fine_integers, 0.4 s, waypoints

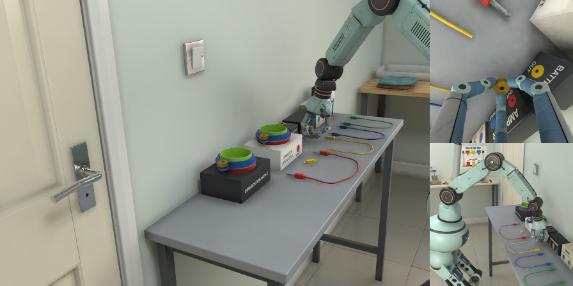R 569 -62 38, 21 8 -97, 91 35 23, 24, tips 0 -19 145, 17 10 146, -18 10 145. Base. Camera -485 1140 566, 77 -55 -33, -60 -80 -5
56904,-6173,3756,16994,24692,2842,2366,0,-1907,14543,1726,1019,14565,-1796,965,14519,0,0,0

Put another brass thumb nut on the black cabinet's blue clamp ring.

56581,-4550,10818,17000,24691,2837,880,0,-534,13917,-108,-75,13574,-20,4,13550,-18,-17,1
